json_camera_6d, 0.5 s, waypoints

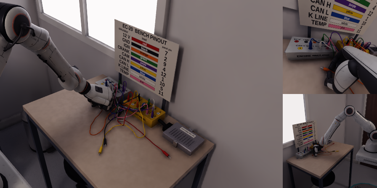R -212 63 1262, -12 61 78, 98 -7 20, 0, tips 25 53 154, 26 77 155, 9 62 102, -14 57 91, -30 56 82. Base. Camera 778, 6 -82 -57
{"arm": {"position": [-0.212, 0.063, 1.262], "rotation": [-0.180, -0.789, 0.587, 0.977, -0.073, 0.201], "gripper": 0.000, "thumb": [0.025, 0.053, 0.154], "index": [0.026, 0.077, 0.155], "middle": [0.009, 0.062, 0.102], "ring": [-0.014, 0.057, 0.091], "little": [-0.030, 0.056, 0.082]}, "base": [0.000, 0.000, 0.000]}

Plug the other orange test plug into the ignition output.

{"arm": {"position": [-0.212, 0.065, 1.262], "rotation": [-0.181, -0.788, 0.588, 0.977, -0.073, 0.202], "gripper": 0.000, "thumb": [0.028, 0.077, 0.140], "index": [0.031, 0.055, 0.141], "middle": [0.009, 0.062, 0.093], "ring": [-0.014, 0.058, 0.083], "little": [-0.030, 0.058, 0.075]}, "base": [0.000, 0.000, 0.000]}
